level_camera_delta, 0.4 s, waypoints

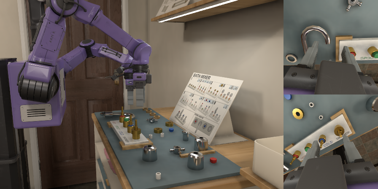R -6 212 1028, 0 100 0, -9 0 -100, 60. L -64 271 1330, 0 100 0, 7 0 -100, 60. Base. Camera 395, 0 17 98, 100 1 0

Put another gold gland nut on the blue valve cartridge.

R530520543500401500500 L500500500500501500500 B500500500
